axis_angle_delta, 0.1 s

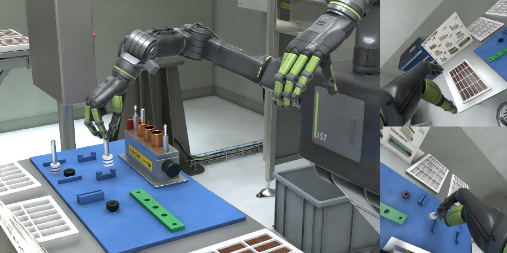R 550 -296 152, 0 -1 -100, 100 -2 0, 0, tips 16 38 124, 24 50 125, 5 57 125, -10 43 56, -22 42 51. L 372 209 343, 0 0 -100, -100 0 0, 96, tips 15 12 123, 21 -106 124, 4 -106 125, -13 -107 122, -28 -104 102. Base. Camera 1031 991 625, -46 -83 -32, -87 49 -1

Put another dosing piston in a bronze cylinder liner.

right position: -5.0 -1.8 3.5; rotation: -0.04 0.33 -0.94 0.5; thumb: 0.0 1.1 -0.4; index: -0.1 -0.3 -0.2; middle: 0.1 -0.8 -0.3; ring: 0.0 0.0 0.0; little: 0.1 -0.1 0.1
left position: -0.1 -0.1 0.1
base: 0.0 0.0 0.0
